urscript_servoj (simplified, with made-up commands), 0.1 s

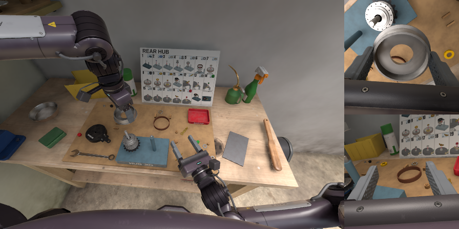R joints 35 45 -113 124 71 -12 -146, 392 -13 143, 86 51 0, 50 -85 -19, 70. L joints 131 44 -124 112 -76 25 111, 450 210 230, 0 0 -100, 68 74 0, 79. Torso joints 803. Base. Camera 131 6 628, 63 5 -78, 8 -100 0
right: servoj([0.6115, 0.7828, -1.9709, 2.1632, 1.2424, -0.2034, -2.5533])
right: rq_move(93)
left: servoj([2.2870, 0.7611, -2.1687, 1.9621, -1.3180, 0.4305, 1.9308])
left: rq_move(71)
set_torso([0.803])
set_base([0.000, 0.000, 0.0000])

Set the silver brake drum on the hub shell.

right: servoj([0.4980, 0.6105, -1.8945, 2.0847, 1.2517, -0.2239, -2.6666])
left: servoj([2.3684, 0.7937, -2.1755, 2.0849, -1.3164, 0.4622, 2.2946])
left: rq_move(85)
set_base([0.000, 0.000, 0.0002])
